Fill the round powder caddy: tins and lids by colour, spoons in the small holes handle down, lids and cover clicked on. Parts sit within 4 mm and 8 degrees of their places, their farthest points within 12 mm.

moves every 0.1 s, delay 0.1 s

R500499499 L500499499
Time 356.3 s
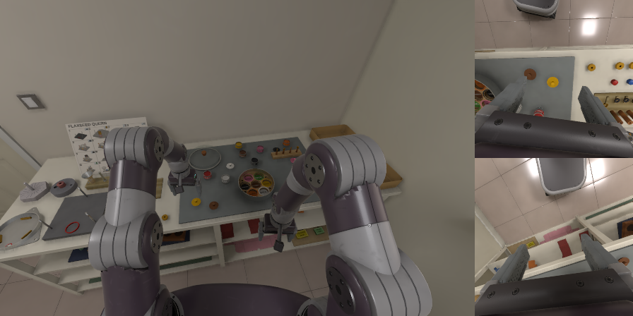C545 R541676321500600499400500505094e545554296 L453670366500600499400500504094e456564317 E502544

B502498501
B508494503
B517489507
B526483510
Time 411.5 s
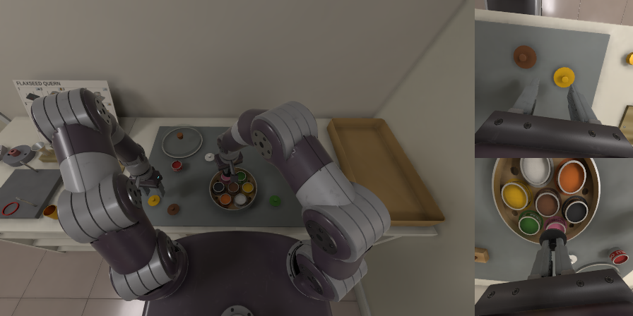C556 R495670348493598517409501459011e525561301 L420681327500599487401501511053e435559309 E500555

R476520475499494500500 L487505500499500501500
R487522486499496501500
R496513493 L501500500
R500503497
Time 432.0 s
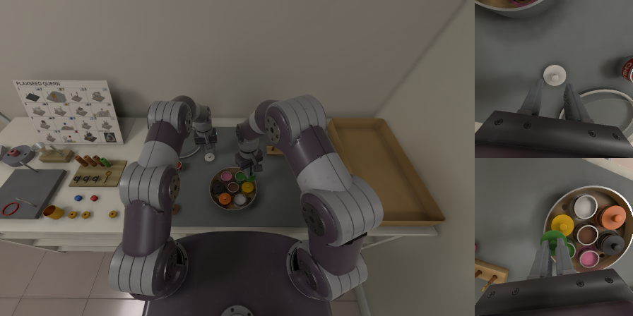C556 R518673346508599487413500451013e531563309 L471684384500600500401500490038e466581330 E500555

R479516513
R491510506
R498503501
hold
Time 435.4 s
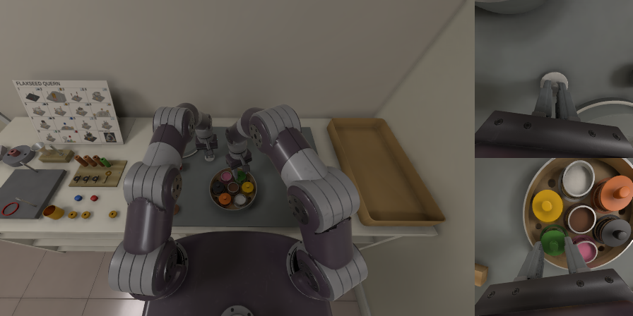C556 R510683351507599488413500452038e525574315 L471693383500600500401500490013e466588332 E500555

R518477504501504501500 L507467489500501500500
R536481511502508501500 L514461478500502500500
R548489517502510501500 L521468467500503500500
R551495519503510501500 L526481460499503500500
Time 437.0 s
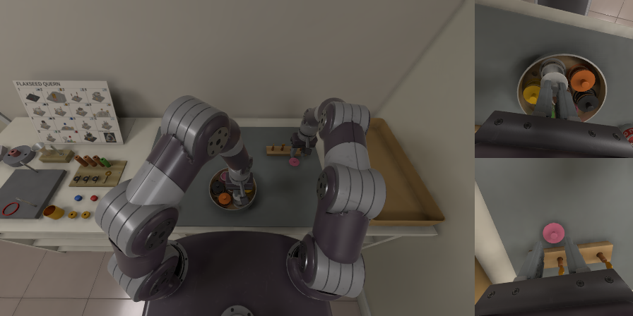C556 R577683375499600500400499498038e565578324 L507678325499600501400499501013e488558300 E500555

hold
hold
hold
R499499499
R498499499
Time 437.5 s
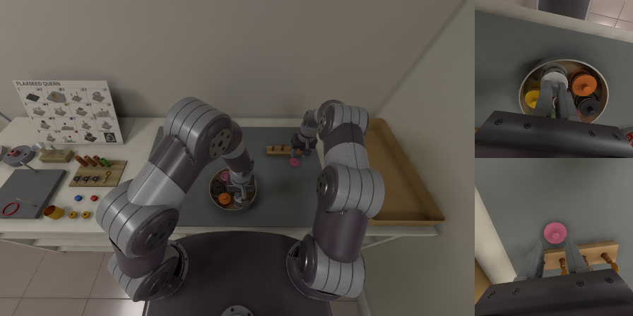C556 R578684376500600500400500499038e566580325 L508679324500600500400500502013e489558300 E500555

hold
R498498499 L498499499
hold
hold
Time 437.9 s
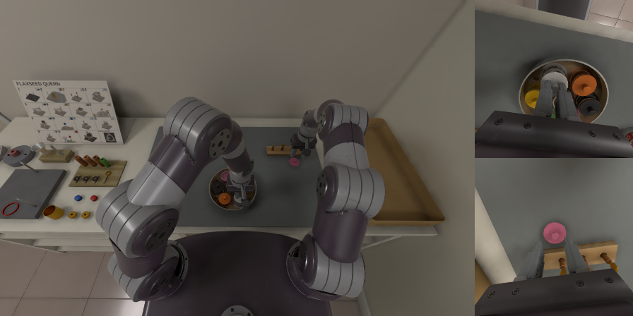C556 R577684376500600500400500499038e566580325 L508679324500600500400500502013e489558300 E500555

hold
R498506498 L500505499
R497513497 L500509499
R497518497 L500508500
R498517498 L500505500
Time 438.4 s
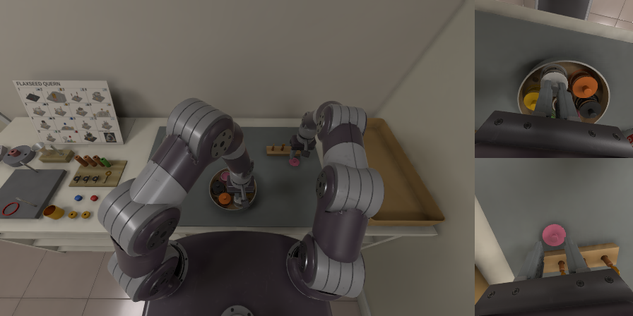C556 R577687375500600500400500499038e565582325 L508681324500600500400500502013e490560301 E500555

R499513499 L499504499
R499509499 L499503499
R499504499 L499505499
L499507499
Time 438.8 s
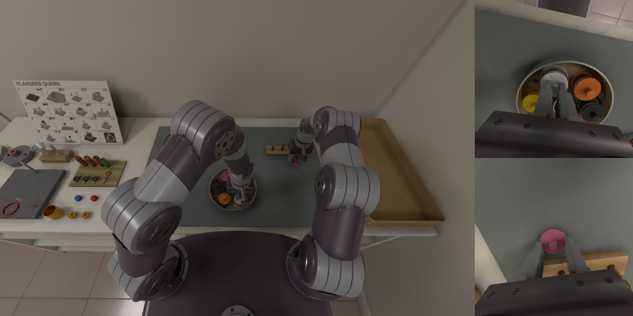C556 R577693375500600500400500499038e566586327 L508683324500600500400500502013e491561302 E500555

L499510499
L499515499
L499517499
hold
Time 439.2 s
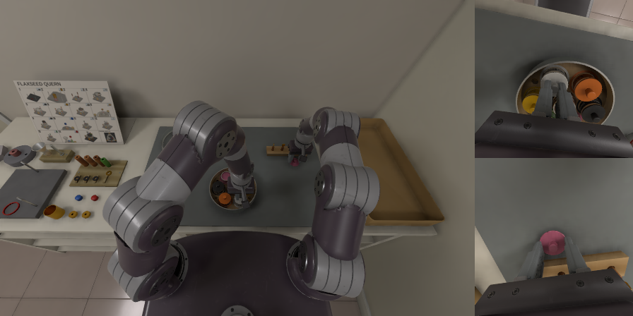C556 R577693375500600500400500499038e566586328 L508684325500600500400500502013e492562304 E500555

L498510499
L498503499
L499502499
hold
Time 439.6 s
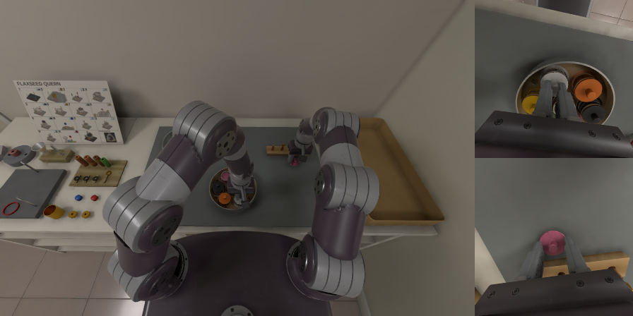C556 R577693375500600500400500499038e566586327 L508683324500600500400500502013e491562303 E500555

hold
hold
L499499499
hold
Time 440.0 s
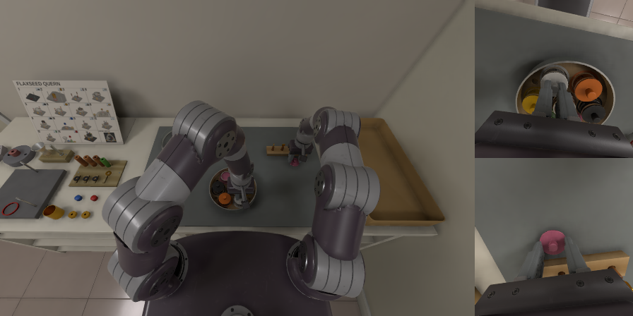C556 R577693375500600500400500499038e566586327 L508683324500600500400500502013e491562302 E500555

hold
hold
R499499499500500500462 L499499499500500500525
hold
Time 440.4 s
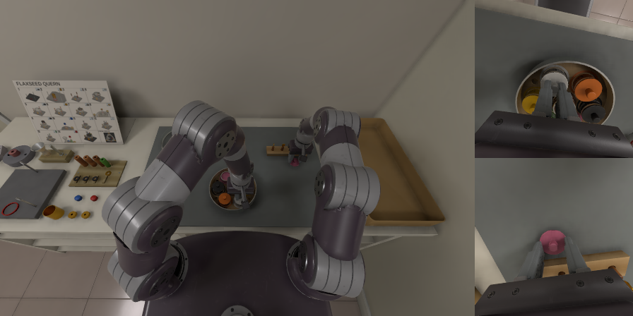C556 R577693375500600500400500499038e566586327 L508684324500600500400500502013e491562302 E500555

hold
L500500499
R499498499 L500499499
R499489499500499500500 L498491499
R498478498 L495480498
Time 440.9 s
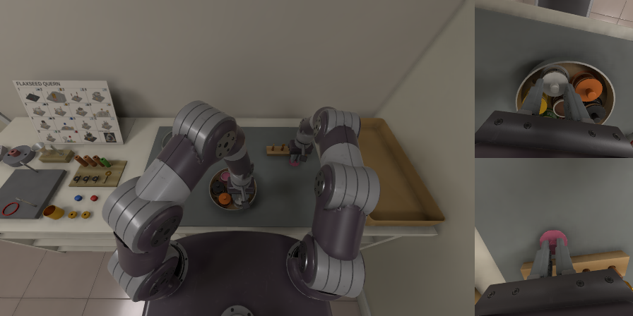C556 R577693375500600500400500499013e566586327 L508683324500600500400500502038e491562302 E500555

R492465496500498500500 L480478496499499500500
R483457494500497500500 L462482495498498500500
R471461491500497500500 L450489494497497500500
R459471488499497500500 L446495494497497500500
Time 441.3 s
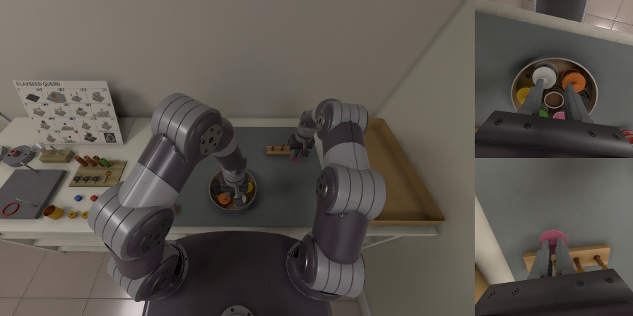C556 R573681374500600501400500496013e563576323 L500676323500600499400500501038e484555299 E500555

R453484485499496500500 L445499494497497501500
R450494484500496500500 L445500494497498501500
R448498484500496501500 L445500493497498501500
R448499484500497501500 L445500493498497501500
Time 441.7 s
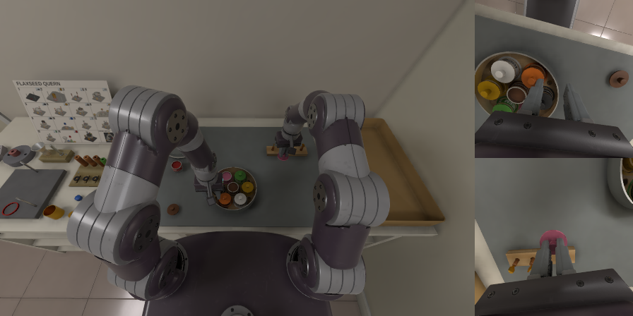C556 R555673369501600500400501491013e553567318 L478674321501600494400501497038e470552300 E500555

R448499484499497501500 L445500493498497501500
R448500484499496501500 L445501493497498501500
R448500483500496501500 L445505493497498502500
R449500484500497501500 L447510494497497502500
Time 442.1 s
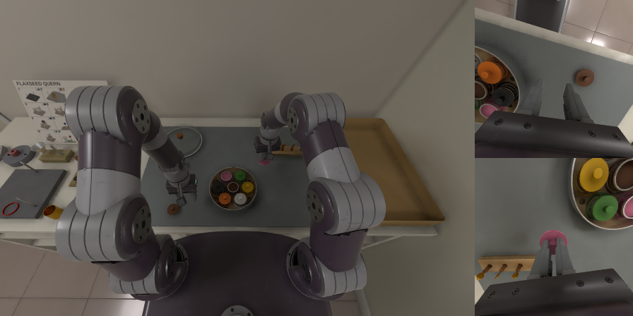C556 R534673363500600500401500486013e542565315 L456675319502600490400502493038e456552301 E500555

R449500484500497501500 L459516495497497501500
R449500484500496500500 L473521496
R449503484500496501500 L487517498499499502500
R450506484500497501500
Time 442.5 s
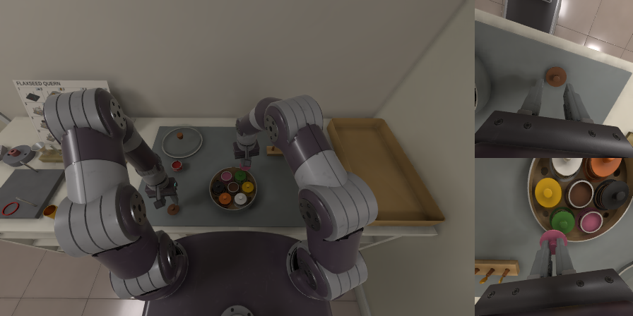C556 R513673357501600500402501481013e530565311 L439681317503599487401501490038e444557306 E500555

R460512486500497501500 L500501499500500501500
R472516490500497501500
R485513494
R494505498 L501499500
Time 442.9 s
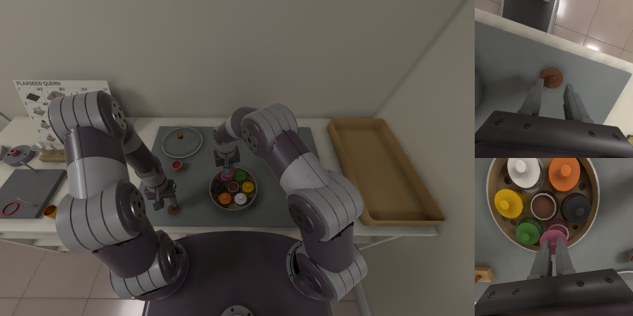C556 R496677352501600500403501476013e520570310 L438683317502599486401500489038e443559307 E500555

hold
hold
hold
hold
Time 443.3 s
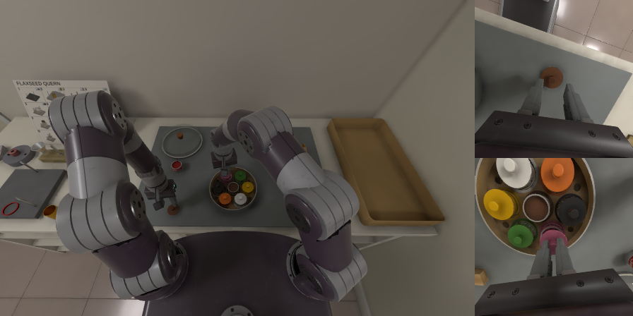C556 R494679352500600500403500476013e519571310 L438683317501599486401500489038e443559307 E500555

R502500500
R503500500
hold
hold
hold
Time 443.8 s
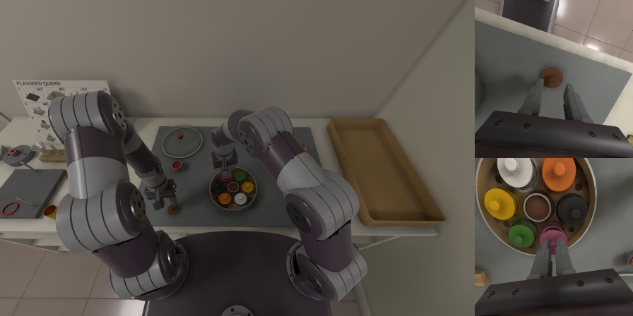C556 R495679352500600500403500476013e519571310 L438683317501599486401500489038e443559307 E500555

R501504499 L503505498
R502508499 L505512497
R502508499 L504517498
R501505499 L502517499
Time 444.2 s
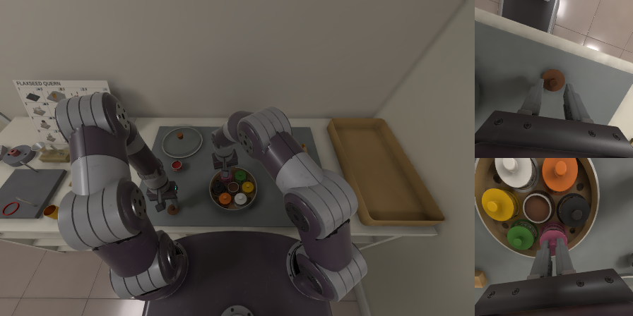C556 R495681352500600500403500476013e519572311 L439687317501599486401500489038e443561309 E500555

R501503499 L501513499
R501503499 L501509498
R501505499
R501507499
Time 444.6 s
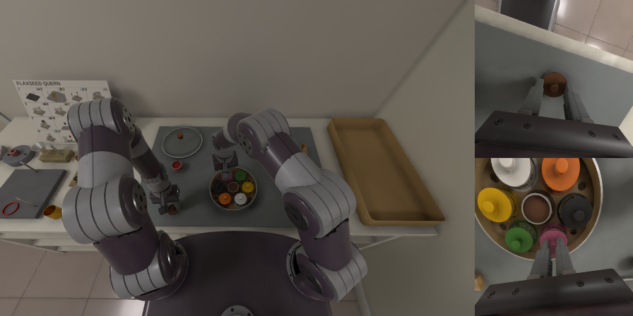C556 R495683352500600500403500476013e519574312 L439692316502599486401500489038e442566312 E500555

R501510499
R501515499
R501517499
R501517499
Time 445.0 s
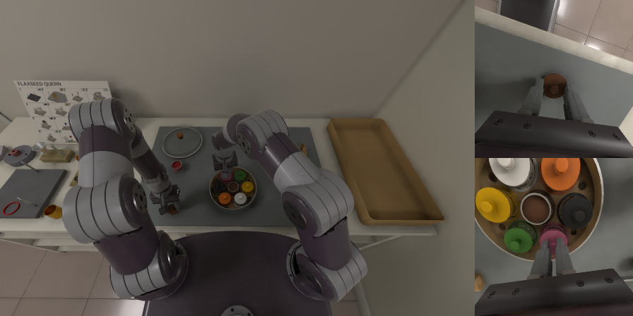C556 R494684354500600500403500476013e518575314 L439692317501599486401500489038e441567314 E500555

R501510499 L500500502
R502503499
R501502499
R501501499
